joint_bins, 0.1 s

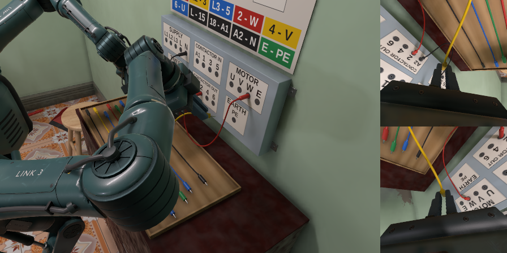R joints 118 46 -101 113 -108 84 -73, 526 -204 1087, 63 -15 -76, 54 79 29, 11. L joints 119 20 -112 105 73 -77 128, 529 67 1028, 63 14 -76, -53 79 -30, 11. Torso joints 352. Base. Camera 190 -631 1465, 45 64 -62, 84 -54 5

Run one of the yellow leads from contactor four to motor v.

127 133 130 131 128 118 119 0 125 126 130 128 121 136 124 0 129 128 128 128
